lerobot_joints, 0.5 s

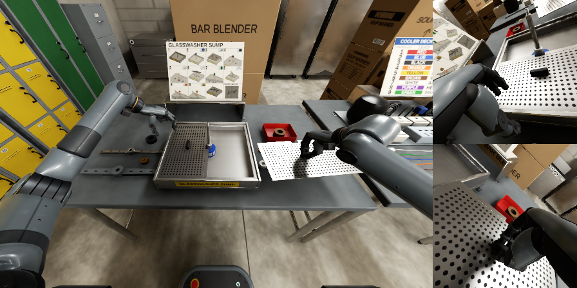R joints -8 76 6 130 59 -65 32, 503 -352 131, 1 0 -100, 99 12 1, 8, tips 17 33 123, 24 58 124, 6 57 125, -14 42 57. L joints 45 49 -20 83 89 -81 -31, 644 233 134, -9 -13 -99, -51 85 -7, 64, tips 17 -7 124, 27 -87 125, 6 -87 125, -13 -40 66. Torso joints 596. Base. Head 0 45. Camera 132 0 554, 71 0 -71, 0 -100 0
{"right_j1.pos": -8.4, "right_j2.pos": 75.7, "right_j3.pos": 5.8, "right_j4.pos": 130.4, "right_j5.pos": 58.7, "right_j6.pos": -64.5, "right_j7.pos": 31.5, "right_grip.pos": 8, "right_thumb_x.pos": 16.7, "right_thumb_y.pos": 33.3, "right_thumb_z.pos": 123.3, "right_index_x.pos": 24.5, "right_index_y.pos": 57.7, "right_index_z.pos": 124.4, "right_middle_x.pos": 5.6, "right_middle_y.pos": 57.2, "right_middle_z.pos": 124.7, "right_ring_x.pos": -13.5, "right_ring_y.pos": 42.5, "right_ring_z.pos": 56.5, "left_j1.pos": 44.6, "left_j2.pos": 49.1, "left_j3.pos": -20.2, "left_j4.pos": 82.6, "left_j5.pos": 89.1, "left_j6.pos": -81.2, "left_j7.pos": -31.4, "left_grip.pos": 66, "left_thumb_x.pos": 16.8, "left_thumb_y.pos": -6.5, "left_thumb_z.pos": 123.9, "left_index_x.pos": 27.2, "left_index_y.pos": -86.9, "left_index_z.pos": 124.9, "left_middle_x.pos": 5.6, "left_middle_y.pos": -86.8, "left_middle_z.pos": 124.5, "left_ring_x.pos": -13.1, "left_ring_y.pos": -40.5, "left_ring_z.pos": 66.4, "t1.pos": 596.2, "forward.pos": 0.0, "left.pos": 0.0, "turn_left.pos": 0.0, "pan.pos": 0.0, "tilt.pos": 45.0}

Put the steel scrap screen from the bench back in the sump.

{"right_j1.pos": 9.7, "right_j2.pos": 76.1, "right_j3.pos": -7.4, "right_j4.pos": 127.5, "right_j5.pos": 71.2, "right_j6.pos": -63.3, "right_j7.pos": 14.5, "right_grip.pos": 0, "right_thumb_x.pos": 21.1, "right_thumb_y.pos": 64.2, "right_thumb_z.pos": 109.4, "right_index_x.pos": 23.5, "right_index_y.pos": 42.4, "right_index_z.pos": 117.9, "right_middle_x.pos": 5.6, "right_middle_y.pos": 41.1, "right_middle_z.pos": 116.0, "right_ring_x.pos": -13.4, "right_ring_y.pos": 42.5, "right_ring_z.pos": 56.5, "left_j1.pos": 43.5, "left_j2.pos": 50.5, "left_j3.pos": -18.2, "left_j4.pos": 74.8, "left_j5.pos": 84.7, "left_j6.pos": -75.1, "left_j7.pos": -20.7, "left_grip.pos": 66, "left_thumb_x.pos": 17.0, "left_thumb_y.pos": -6.6, "left_thumb_z.pos": 123.9, "left_index_x.pos": 26.7, "left_index_y.pos": -87.2, "left_index_z.pos": 124.9, "left_middle_x.pos": 5.6, "left_middle_y.pos": -87.0, "left_middle_z.pos": 124.5, "left_ring_x.pos": -13.3, "left_ring_y.pos": -40.5, "left_ring_z.pos": 65.8, "t1.pos": 596.4, "forward.pos": 0.0, "left.pos": 0.0, "turn_left.pos": 0.0, "pan.pos": 0.1, "tilt.pos": 44.9}
